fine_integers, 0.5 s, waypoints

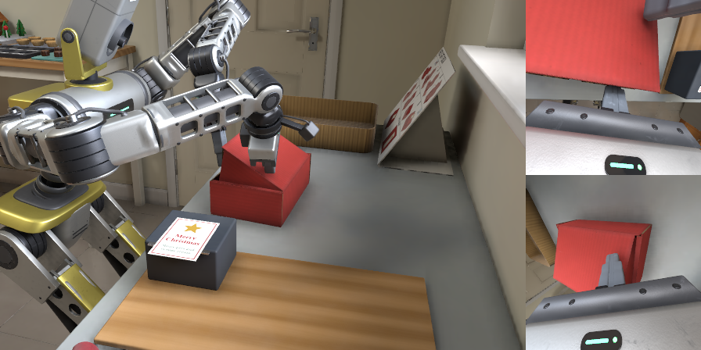R 486 -54 117, -5 51 -86, 16 -84 -51, 0. L 374 -26 103, 25 -19 -95, -2 -98 19, 0. Base. Camera 731 -891 480, -27 87 -40, 95 31 2
48592,-5363,11681,-25895,-2259,32,0,37437,-2578,10322,29221,122,3766,0,0,0,0

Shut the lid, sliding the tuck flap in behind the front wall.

47929,-5207,9520,-27011,-2395,8,0,34817,-988,11094,29214,131,3790,0,-12,8,3
